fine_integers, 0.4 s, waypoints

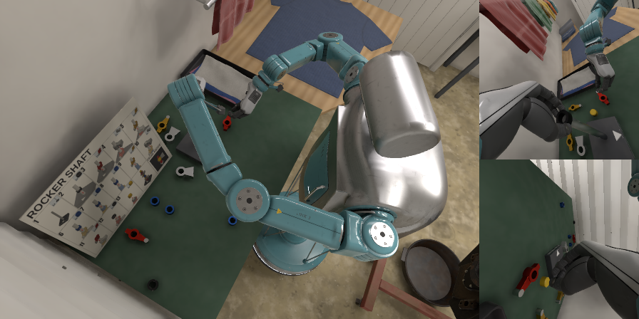R 443 -218 92, 58 -6 -81, 10 99 0, 5, tips 15 37 124, 21 57 125, 5 57 125. L 553 -90 271, 5 -1 -100, -10 99 -2, 24, tips 15 -26 124, 22 -66 125, 4 -65 125. Base. Camera 420 429 1012, -3 -44 -90, -98 -16 11
44328,-21755,9209,1312,25123,-416,507,1471,3691,12409,2081,5716,12539,452,5679,12534,55287,-8969,27149,-1574,30919,-252,2449,1510,-2608,12408,2155,-6619,12524,364,-6495,12510,0,0,0

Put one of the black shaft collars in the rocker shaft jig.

44326,-21750,9208,1311,25123,-417,484,1479,3685,12397,2084,5721,12541,453,5699,12543,55303,-8950,25245,-1571,30921,-253,973,1632,-4196,12006,2091,-5558,12236,464,-5995,12310,-3,3,2
